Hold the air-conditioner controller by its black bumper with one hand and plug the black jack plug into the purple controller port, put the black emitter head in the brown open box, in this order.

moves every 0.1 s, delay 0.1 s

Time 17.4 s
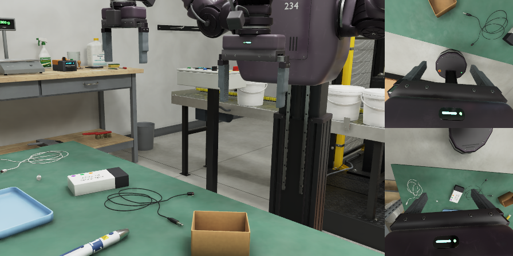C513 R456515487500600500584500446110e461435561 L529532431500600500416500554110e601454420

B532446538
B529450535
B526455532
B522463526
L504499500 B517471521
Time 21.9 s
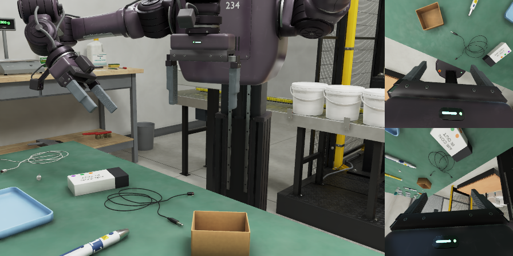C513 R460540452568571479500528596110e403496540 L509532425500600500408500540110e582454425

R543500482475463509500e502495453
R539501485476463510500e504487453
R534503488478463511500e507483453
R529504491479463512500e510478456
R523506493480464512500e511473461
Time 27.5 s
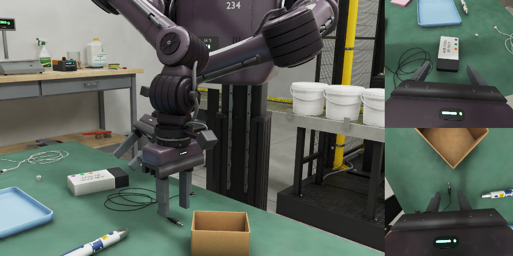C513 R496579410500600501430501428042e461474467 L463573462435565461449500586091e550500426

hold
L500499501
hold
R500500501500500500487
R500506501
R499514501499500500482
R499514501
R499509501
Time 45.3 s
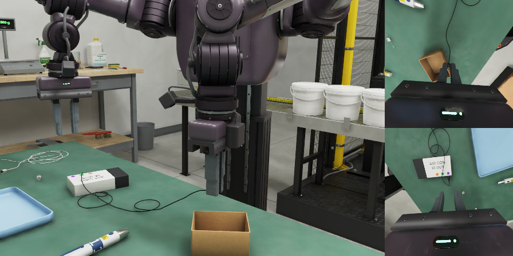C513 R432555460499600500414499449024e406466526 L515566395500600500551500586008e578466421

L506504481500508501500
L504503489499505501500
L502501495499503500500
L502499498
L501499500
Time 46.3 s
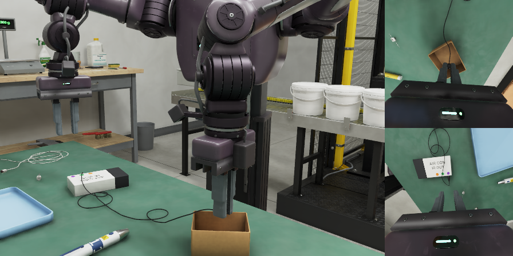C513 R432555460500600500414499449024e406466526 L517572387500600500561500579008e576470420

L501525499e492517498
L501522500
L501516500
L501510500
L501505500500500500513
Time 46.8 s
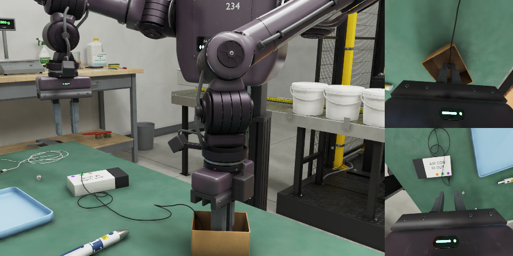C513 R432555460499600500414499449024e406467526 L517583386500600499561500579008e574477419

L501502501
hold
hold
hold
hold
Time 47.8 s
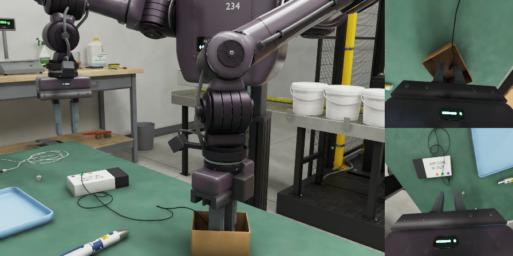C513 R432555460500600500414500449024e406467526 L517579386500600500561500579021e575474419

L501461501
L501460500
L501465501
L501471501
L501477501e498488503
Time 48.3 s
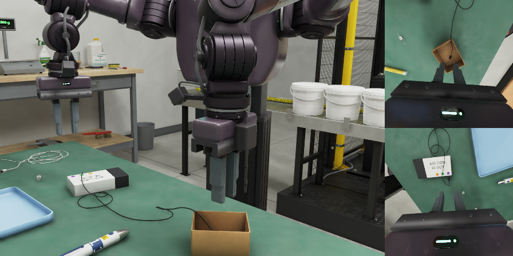C513 R432555460500600500414500449024e406467526 L517559387500600499561501579021e579465421

L501484500e497489503
L501491501e496496501
L502496501e497500500
hold
hold
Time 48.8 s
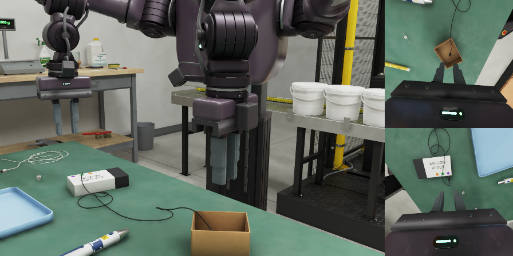C513 R432555460500600500414500449024e406466526 L517555386500600500561500579021e579462422

hold
hold
hold
hold
hold
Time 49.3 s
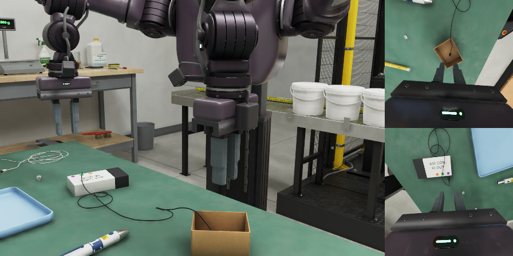C513 R432555460500600500414500449024e406466526 L517555386500600500561500579021e579462422

hold
hold
hold
hold
hold
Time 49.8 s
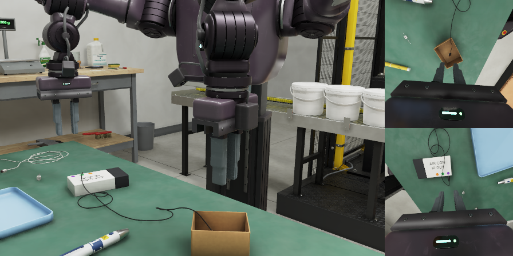C513 R432555460500600500414500449024e406466526 L517555386500600500561500579021e579462422

done
